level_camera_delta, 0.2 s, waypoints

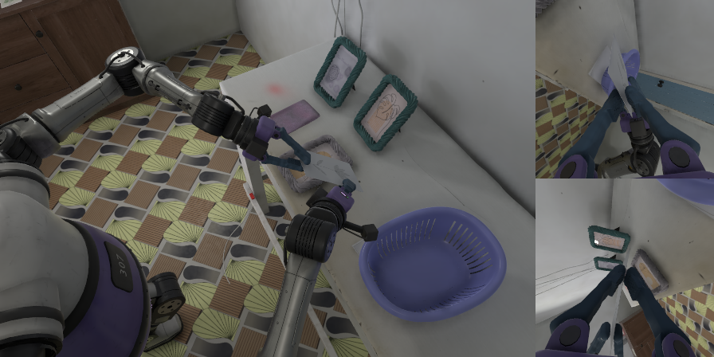R 92 677 437, 40 50 77, -55 80 -23, 1. L 3 634 484, 83 50 -25, 55 -80 24, 4. Camera 865, -9 81 57, 99 11 0

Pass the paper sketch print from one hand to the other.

R500500500500500500499 L500500500500500500496
